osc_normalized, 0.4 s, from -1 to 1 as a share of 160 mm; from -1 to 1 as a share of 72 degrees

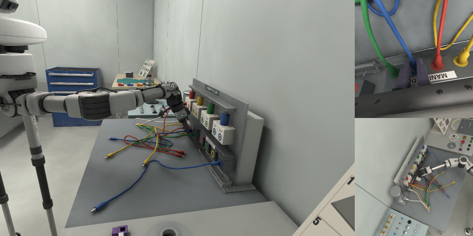R 877 260 863, 41 13 -90, -34 94 -2, 13. Base. Camera 926 -680 1240, -10 94 -32, 99 13 5

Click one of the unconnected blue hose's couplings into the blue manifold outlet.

[0.054, 0.022, -0.001, 0.009, -0.014, -0.001, 1.00, -0.002, -0.001, 0.000]
